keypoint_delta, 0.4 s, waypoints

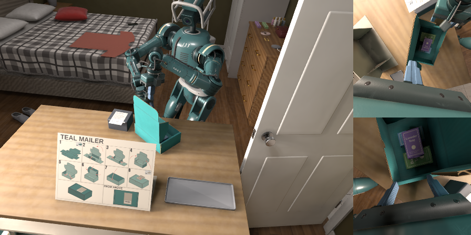R -116 887 1153, 25 93 -27, -75 1 -67, 75. L -83 652 994, -10 99 -8, 73 13 67, 0. Base. Camera 973, 4 61 79, 100 -7 0

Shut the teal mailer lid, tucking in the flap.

R505515502497504506491502499 L483516479509501508509503507 B500500500
